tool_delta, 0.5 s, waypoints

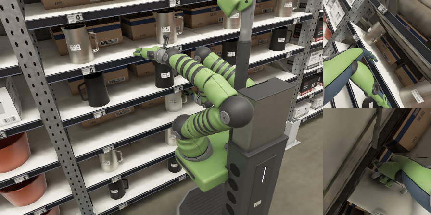R 61 823 1553, -97 2 23, 23 -1 97, 0, tips 56 104 110, 22 40 62, 5 39 63. L -77 354 1165, 4 18 98, 100 -3 -4, 118, tips 15 27 141, 23 -110 144, 6 -110 144. Camera 1732, -4 52 85, 100 8 0

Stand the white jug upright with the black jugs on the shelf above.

R510495498500499501500t496501500i500502499m500501499 L500499501
